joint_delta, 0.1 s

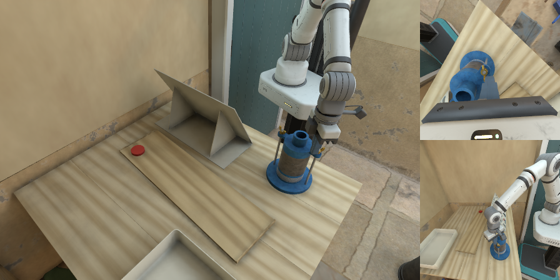R joints -50 32 92 1 55 81, 426 443 199, 0 1 -100, 52 85 1, 0. Torso joints 574. Base. Camera 1022 757 778, -41 -62 -67, -84 55 0

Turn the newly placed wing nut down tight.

R498467558495475415500 B500500500
